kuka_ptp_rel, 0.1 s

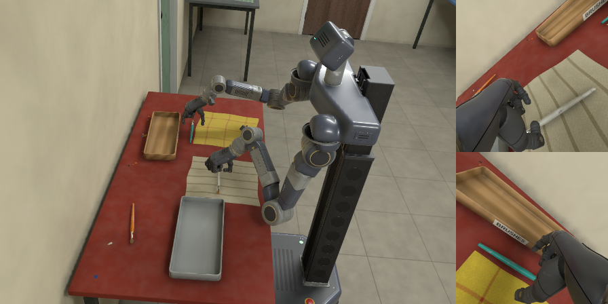R joints 69 53 -71 86 48 -66 5, 548 -368 54, 0 0 -100, 100 4 0, 52, tips 15 -1 124, 15 90 126, 6 43 75, -10 40 66, -22 39 60. L joints -1 20 -50 113 -14 -101 47, 400 0 62, 0 0 -100, -100 -1 0, 20, tips 17 -22 106, 17 -71 108, 6 -44 74, -10 -40 65, -21 -40 59. Torso joints 531. Base. Camera 399 1295 1135, -2 -80 -60, -100 -4 8

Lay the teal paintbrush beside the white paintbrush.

R: PTP_REL {A1 -0.15, A2 -0.20, A3 -0.07, A4 -0.40, A5 -0.15, A6 0.37, A7 -0.14}
R: GRIP(37.8)
R: SET_thumb({thumb_x 0.0, thumb_y 4.8, thumb_z -6.6})
R: SET_index({index_x 0.1, index_y -5.6, index_z -8.7})
L: GRIP(20.3)
